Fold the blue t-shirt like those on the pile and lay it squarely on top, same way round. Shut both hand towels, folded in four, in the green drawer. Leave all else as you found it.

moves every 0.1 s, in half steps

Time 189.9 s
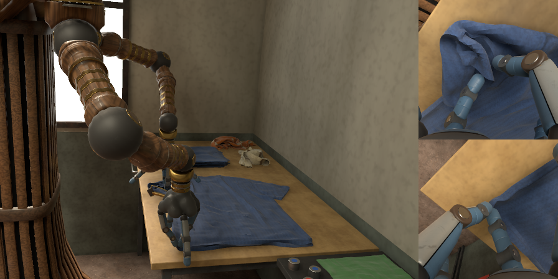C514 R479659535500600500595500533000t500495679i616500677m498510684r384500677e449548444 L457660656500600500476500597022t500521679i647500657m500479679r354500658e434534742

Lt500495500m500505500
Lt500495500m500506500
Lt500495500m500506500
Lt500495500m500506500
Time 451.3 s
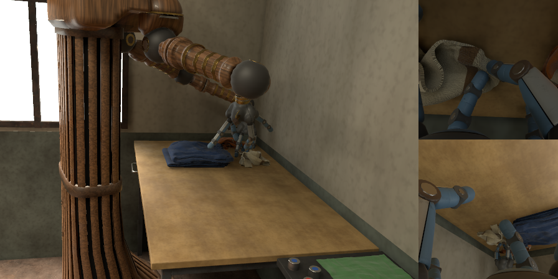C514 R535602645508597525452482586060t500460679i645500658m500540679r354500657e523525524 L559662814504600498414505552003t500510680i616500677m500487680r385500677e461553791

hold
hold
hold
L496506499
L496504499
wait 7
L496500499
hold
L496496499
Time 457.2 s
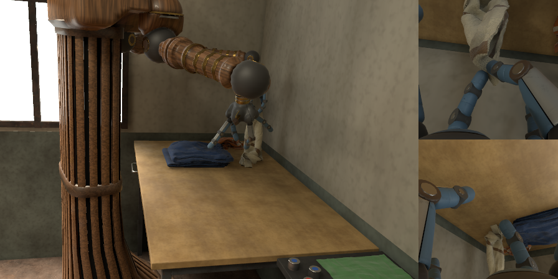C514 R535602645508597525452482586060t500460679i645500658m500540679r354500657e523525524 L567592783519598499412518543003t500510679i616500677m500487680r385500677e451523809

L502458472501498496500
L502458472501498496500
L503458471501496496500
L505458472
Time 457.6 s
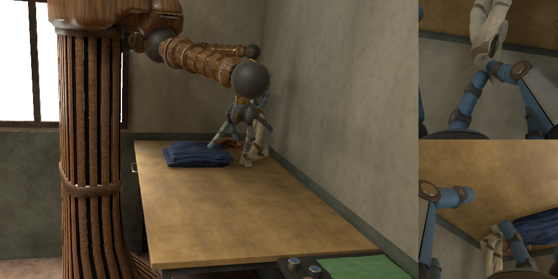C514 R535602645508597525452482586060t500460679i645500658m500540679r354500657e523525524 L568585777522597500411520542003t500510679i616500677m500487680r385500677e452519809

L503460471498498496500e515480493
L503460471499498494500
L503460471501496496500
L505462469501496496500
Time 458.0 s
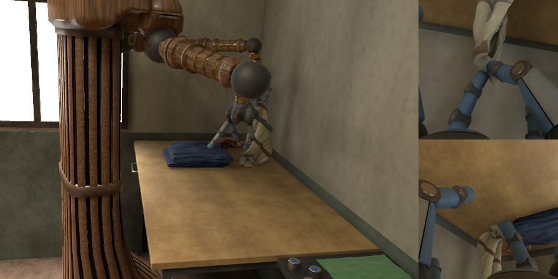C514 R535602645508597525452482586060t500460679i645500658m500540679r354500657e523525524 L570575770525597501411523539003t500510679i616500677m500487680r385500677e454514808

L505462469499498494500
L502462470499498494500
L502464470e513478492
L503464471498496496500e515480489
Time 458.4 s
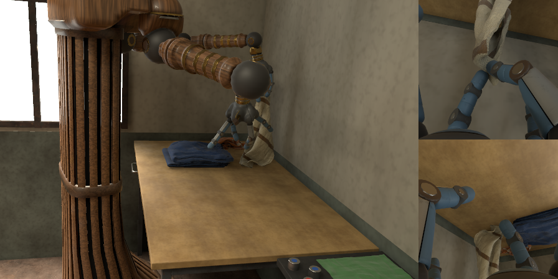C514 R535602645508597525452482586060t500460679i645500658m500540679r354500657e523525524 L571568764528596501411526538003t500509679i616500677m500487680r385500677e456510807

L503464468499496494500
L502466470499498494500
L502470470499498494500
L502466470
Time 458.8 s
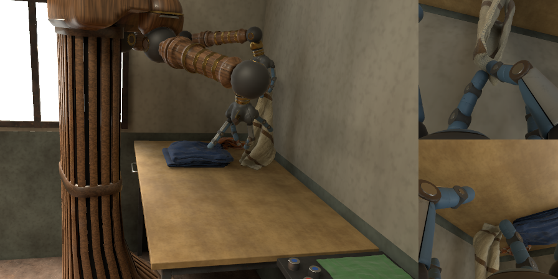C514 R535602645508597525452482586060t500460679i645500658m500540679r354500657e523525524 L573560756532595502411530536003t500509679i616500677m500487680r385500677e458508805

L502468470498498496500
L502470470499496494500
L502470470499496494500e516484487
L502470470e518480485
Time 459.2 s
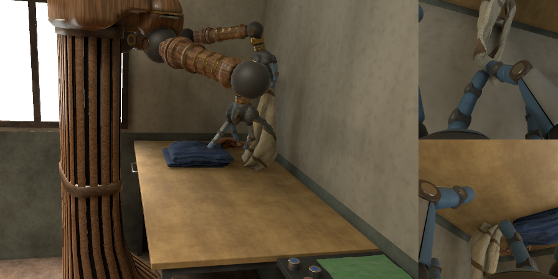C514 R535602645508597525452482586060t500460679i645500658m500540679r354500657e523525524 L574554749535594502411533533003t500509679i616500677m501487680r385500677e461504803

L502470470500498497500
L500472468499498494500
L499474470499498494500
L499474473499498494500
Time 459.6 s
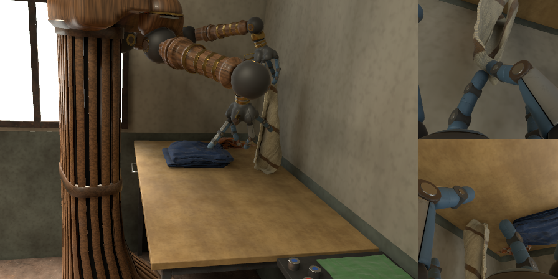C514 R535602645508597525452482586060t500460679i645500658m500540679r354500657e523525524 L575548742538592502412536532003t500509679i616500677m501487680r385500677e464501801

L501474474
L499476473500498497500
L501478471498498496500
L501478474498498496500
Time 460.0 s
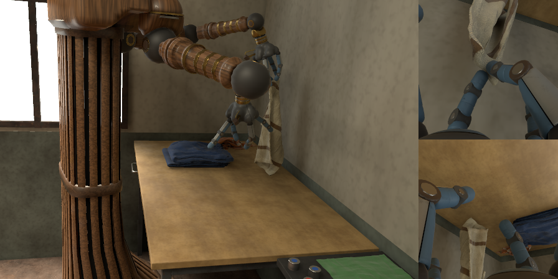C514 R535602645508597525452482586060t500460679i645500658m500540679r354500657e523525524 L576543736540591502413538530003t500509679i616500677m501487680r385500677e466499798

L501478474501498496500e516486484
L499480473501498496500e512482486
L497482476500498497500e511488488
L496488488
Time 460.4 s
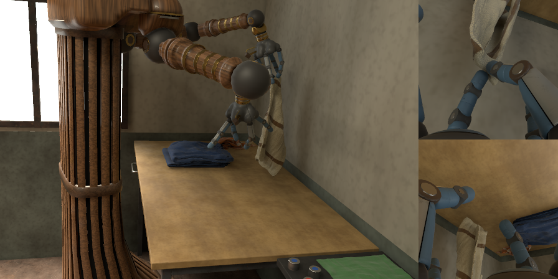C514 R535602645508597525452482586060t500460679i645500658m500540679r354500657e523525524 L577539731542591503413540529003t500509679i616500677m501487680r385500677e469496796

L498494496498500499500
hold
L496498502
hold
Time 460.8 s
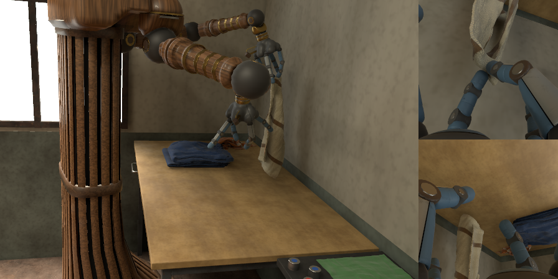C514 R535602645508597525452482586060t500460679i645500658m500540679r354500657e523525524 L577539731543590502413540529003t500509679i616500677m501487680r385500677e469496796

hold
hold
L496498502
hold
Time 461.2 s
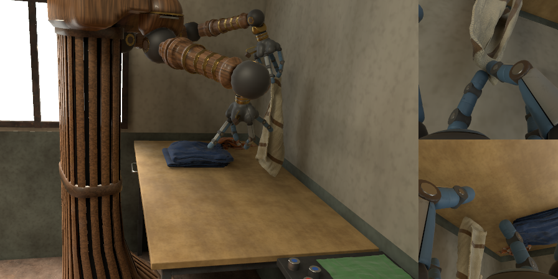C514 R535602645508597525452482586060t500460679i645500658m500540679r354500657e523525524 L577539730543590502413540529003t500509679i616500677m501487680r385500677e469496796

hold
L494498501
hold
hold
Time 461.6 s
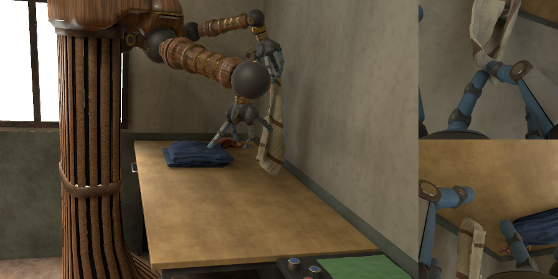C514 R535602645508597525452482586060t500460679i645500658m500540679r354500657e523525524 L577539731543590502413540529003t500509679i616500677m501487680r385500677e469496796

hold
hold
hold
hold
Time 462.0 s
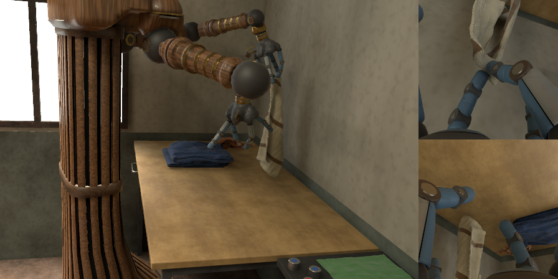C514 R535602645508597525452482586060t500460679i645500658m500540679r354500657e523525524 L577539731543590502413540529003t500509679i616500677m501487680r385500677e469496796

hold
hold
hold
hold
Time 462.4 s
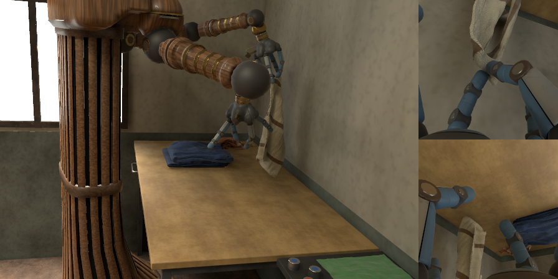C514 R535602645508597525452482586060t500460679i645500658m500540679r354500657e523525524 L577539731543590502413540529003t500509679i616500677m501487680r385500677e469496796

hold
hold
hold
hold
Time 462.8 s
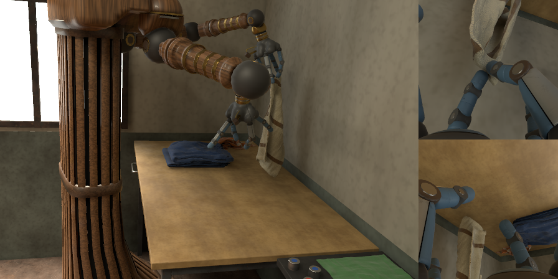C514 R535602645508597525452482586060t500460679i645500658m500540679r354500657e523525524 L577539731543590502413540529003t500509679i616500677m501487680r385500677e469496796

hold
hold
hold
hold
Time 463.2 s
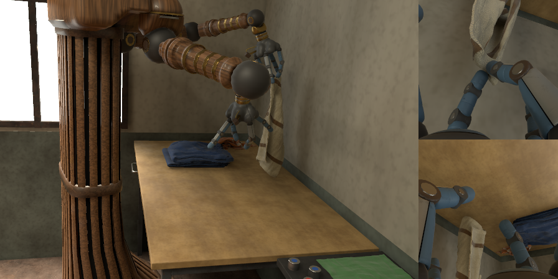C514 R535602645508597525452482586060t500460679i645500658m500540679r354500657e523525524 L577539731543590502413540529003t500509679i616500677m501487680r385500677e469496796

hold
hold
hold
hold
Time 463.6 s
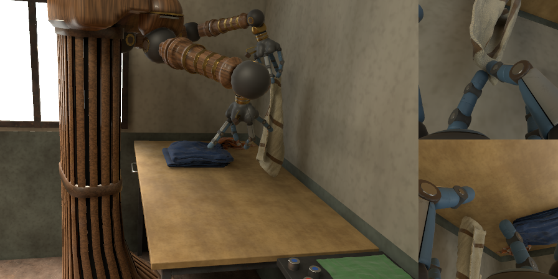C514 R535602645508597525452482586060t500460679i645500658m500540679r354500657e523525524 L577539731543590502413540529003t500509679i616500677m501487680r385500677e469496796

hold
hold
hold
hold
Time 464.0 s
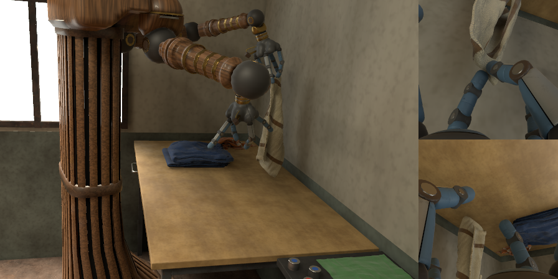C514 R535602645508597525452482586060t500460679i645500658m500540679r354500657e523525524 L577539731543590502413540529003t500509679i616500677m501487680r385500677e469496796

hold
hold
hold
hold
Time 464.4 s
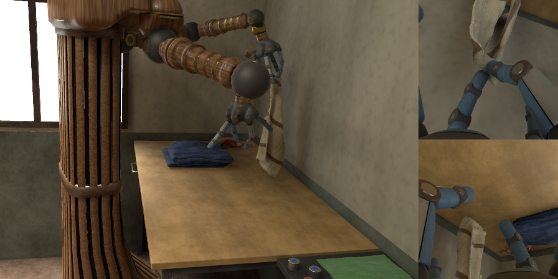C514 R535602645508597525452482586060t500460679i645500658m500540679r354500657e523525524 L577539731543590502413540529003t500509679i616500677m501487680r385500677e469496796

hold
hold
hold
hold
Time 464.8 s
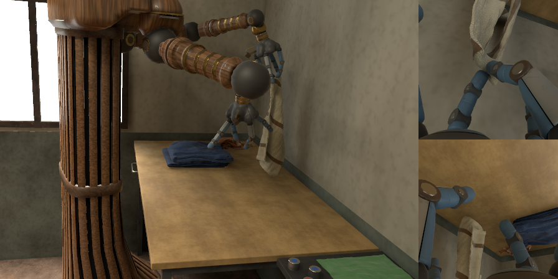C514 R535602645508597525452482586060t500460679i645500658m500540679r354500657e523525524 L577539731543590502413540529003t500509679i616500677m501487680r385500677e469496796

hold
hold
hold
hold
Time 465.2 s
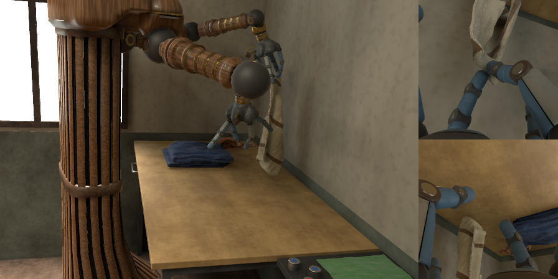C514 R535602645508597525452482586060t500460679i645500658m500540679r354500657e523525524 L577539731543590502413540529003t500509679i616500677m501487680r385500677e469496796

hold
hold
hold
B494496495
B483490486
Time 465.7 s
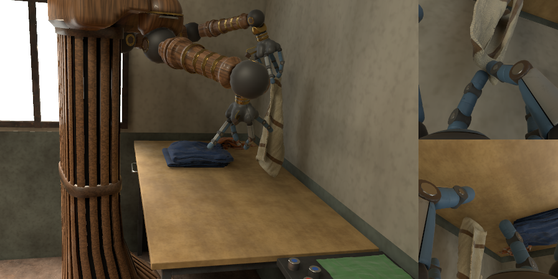C514 R534602643508597524453482587060t500460679i645500658m500540679r354500657e522525522 L577540728542591501413540529003t500509679i616500677m501487680r385500677e469496795

B470483477
B460477470
B452473464
L496496492 B448471461
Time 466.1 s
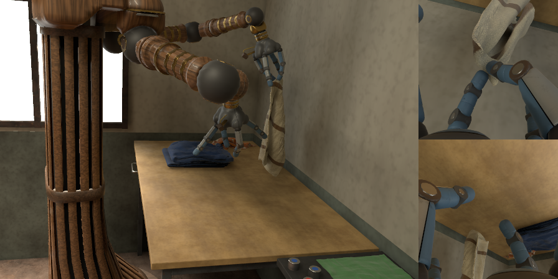C514 R520602611510597524462482591060t500460679i645500658m500540679r354500657e500524497 L571539692543590497417540538002t500509679i616500677m500487680r385500677e471496773

B448471460
B450472461
B455475465
B463479471
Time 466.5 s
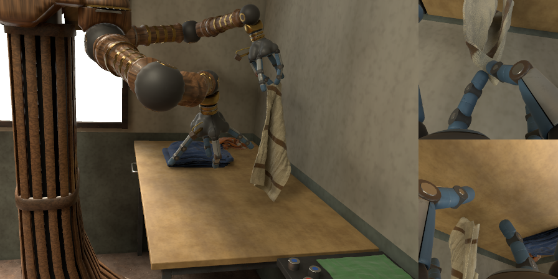C514 R502602578513596523472482594060t500460679i645500658m500540679r354500657e468525466 L561539653542590493421540547002t500509679i616500677m500487680r385500677e471496743

B474485478
B485492487
hold
hold
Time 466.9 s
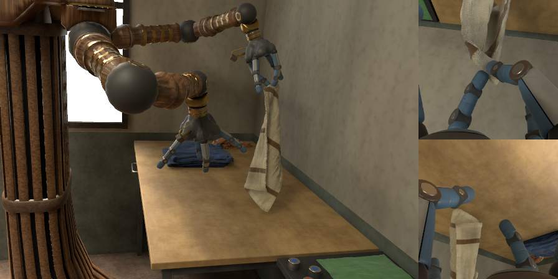C514 R496602570514596522475482595060t500460679i645500658m500540679r354500657e456525456 L558539643542590492423540549002t500509679i616500677m500487680r385500677e470496733

hold
hold
hold
hold
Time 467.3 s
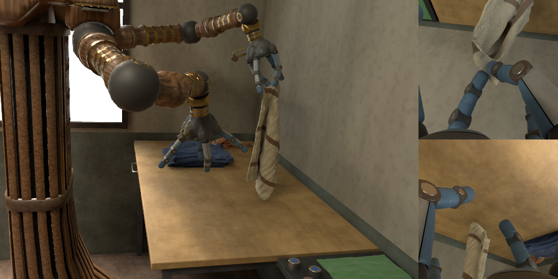C514 R497602571514597522475482595060t500460679i645500658m500540679r354500657e455525456 L559540643542591491423540549002t500509679i616500677m500487680r385500677e470496733

hold
hold
hold
hold
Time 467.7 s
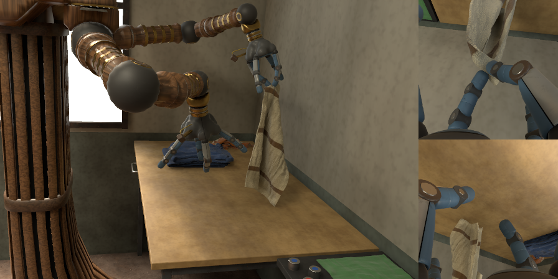C514 R497602570514597522475482595060t500460679i645500658m500540679r354500657e455525456 L559540643542591492423540549002t500509679i616500677m500487680r385500677e470496733

hold
hold
R496498499
hold
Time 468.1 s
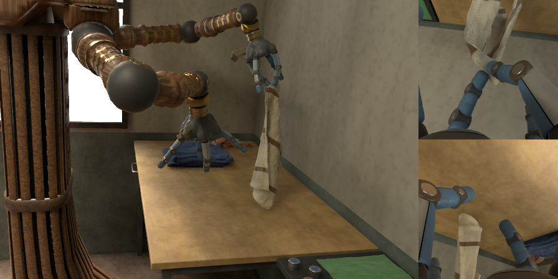C514 R496602570514597522475482595060t500460679i645500658m500540679r354500657e455525456 L558539643542590492423540549002t500509679i616500677m500487680r385500677e470496733

hold
hold
hold
hold
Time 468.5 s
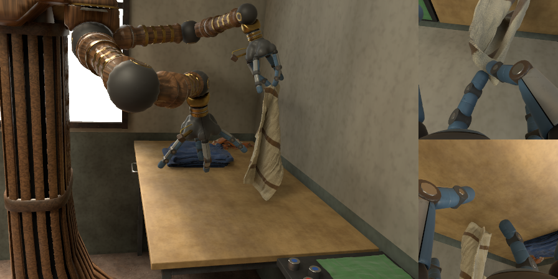C514 R496602570514597522475482595060t500460679i645500658m500540679r354500657e455525456 L558540643542590492423540549002t500509679i616500677m500487680r385500677e470496733

hold
hold
hold
hold
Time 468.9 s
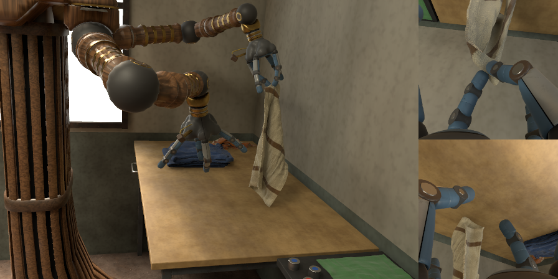C514 R496602570514597522475482595060t500460679i645500658m500540679r354500657e455525456 L558539643542590492423540549002t500509679i616500677m500487680r385500677e470496733

R502498504503496495500t500498500m500502500 L496492502500498497500
R508500506507494493500t500495500m500505500 L493488503
R511500508510492492500 L493486503500496497500
R510500510510492492500 L493486503500496497500
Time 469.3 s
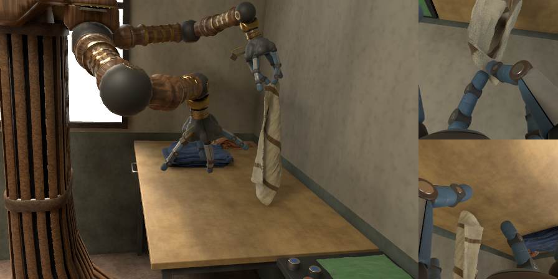C514 R499602572517594528470478593069t500456679i645500658m500544679r354500657e451527455 L558537643544590492423542548002t500509679i616500677m500487680r385500677e470495733

R510500510510492492500 L493484503500496497500
R513500509511492491500 L495484504500496497500
R513502509511492491500 L495484504500496497500
R513502509512490489500 L492484504500496497500
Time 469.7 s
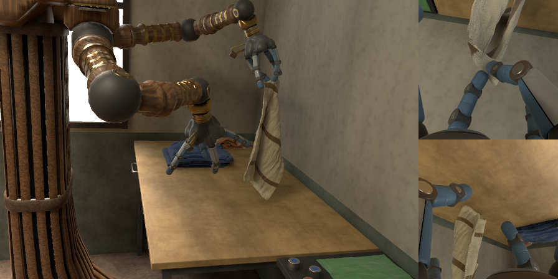C514 R502603574520591537462472588070t500455679i645500658m500545679r354500657e446530453 L557534643545589493422543545002t500509679i616500677m500487680r385500677e469494733

R513500509512490489500 L492482504501494496500
R514500508512492489500 L495482504499494494500
R515500510512492489500 L495482504498496496500
R515502510512490489500 L492484504500496497500
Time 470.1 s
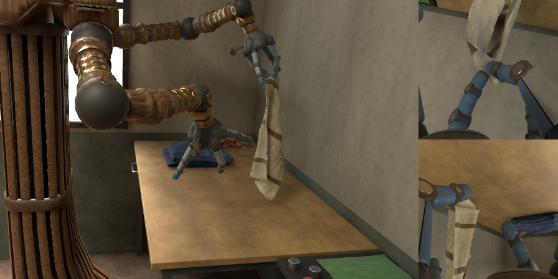C514 R506603576524585547453468582070t500455679i645500658m500545679r354500657e440534452 L557531644548587495422546542002t500509679i616500677m500487680r385500677e469492734

R515502510512488489500 L492484504500494497500
R516502509514490488500 L493482503498494496500e498488499
R518502510514490488500 L493480503499494494500
R516502511514490488500 L493480503501494496500
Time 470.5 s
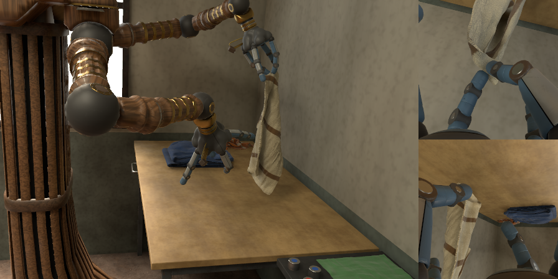C514 R511603578527577557444464575070t500455679i645500658m500545679r354500657e435538451 L556527644551586497421548538002t500509679i616500677m500487680r385500677e468490734

R516502511515490489500 L495482504500496497500
R516502511515488489500 L495482504498496496500
R516504511514488488500 L492480504499494494500
R516502511514488488500 L492480504501494496500
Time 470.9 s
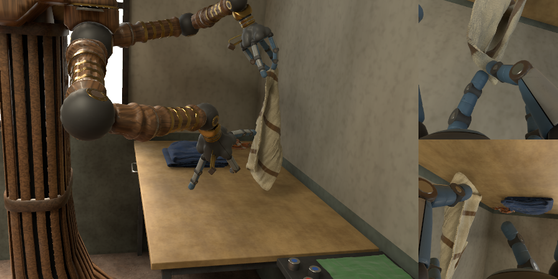C514 R515604581527568568434462565070t500455679i645500658m500545679r354500657e433540451 L556523645554584498421551535002t500509679i616500677m500487680r385500677e467488735

R516502511515490486500 L490480503500494497500
R518504510513492485500 L493480503498494496500
R515504510511494484500 L493480503499494494500
R516502511510494482500 L492480504501494496500
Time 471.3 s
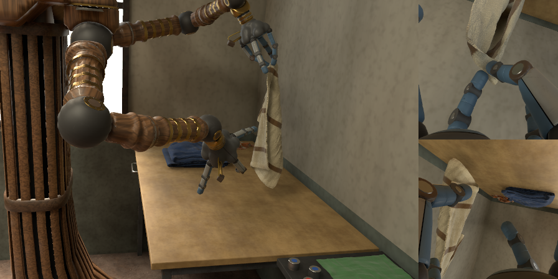C514 R519605583530558576426465557070t500455679i645500658m500545679r354500657e431545452 L555519645556583500421553531002t500509679i616500677m500487680r385500677e467486734

R515502513513494482500 L492480504501494496500e499484494
R515504513513496482500 L492480504499494494500e498484496
R515504513511496481500 L492480504498494496500
R514504515510494482500 L492480504498496496500
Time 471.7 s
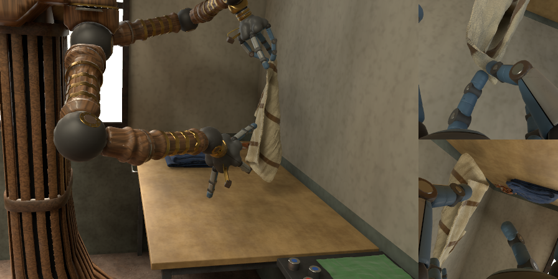C514 R523605586534547582419471550070t500455679i645500658m500545679r354500657e428553455 L554515645559581502422556527002t500509679i616500677m501487680r385500677e466482734

R514504512511494484500 L495482504500494497500
R514504512511494484500 L495482504501494496500
R512504514511494484500 L493482503499494494500
R514504515510496482500e479570541 L492482504
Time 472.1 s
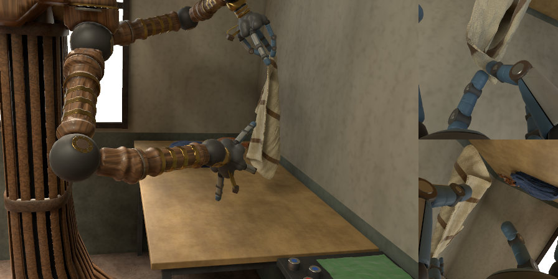C514 R526606589535537586414476545070t500455679i645500658m500545679r354500657e422568461 L554512646561579504422558524002t500509679i616500677m501487680r385500677e466481734

R512504514510496482500e482566543 L492480504500496497500
R512504514511494484500e482566546 L493482503501494496500
R512504514510494485500e486564549 L493484503499494494500
R512504514509496484500e490558549 L493482503498494496500
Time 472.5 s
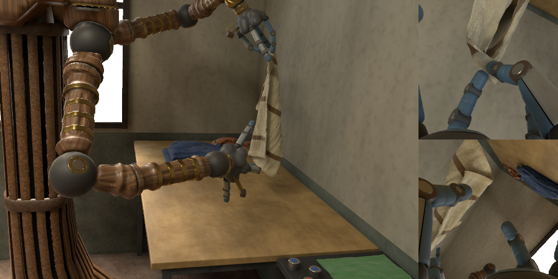C514 R530607592535524591409485539070t500455679i645500658m500545679r354500657e418582471 L553508646563577507423561520002t500509679i616500677m501487680r385500677e465478734

R511504512509496484500 L492482504500496497500
R511504512509496487500 L493484503500496497500
R511504512509496487500 L495486504500496497500
R508504513509496487500 L495486504500496497500
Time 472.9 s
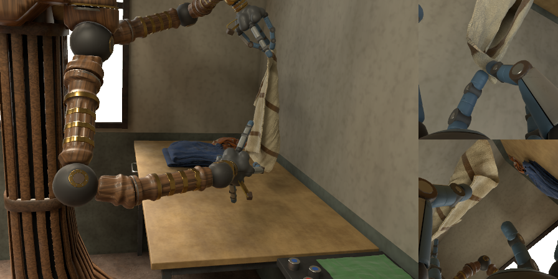C514 R533608594534513593407492535070t500455679i645500658m500545679r354500657e416593482 L552505647564576508424562517002t500509679i616500677m501487680r385500677e465477733

R509504511508496489500 L493486503501496496500
R510502510506496487500 L493484503501496496500
R508502510506496487500e501544562 L493486503500496497500
R506502512507496490500e492556582 L493488503500496497500
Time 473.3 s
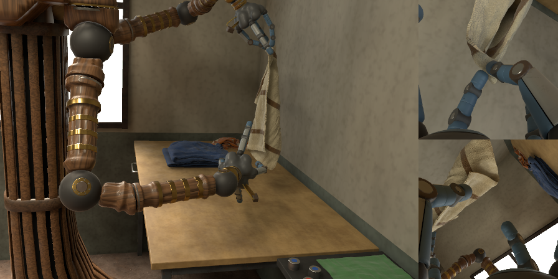C514 R535609597531505595405499531070t500455679i645500658m500545679r354500657e415601493 L552503647566575510425564515002t500509679i616500677m501487680r385500677e465475733

R504502508505498493500e496538558 L495492504
Re502512521
R497498500
hold
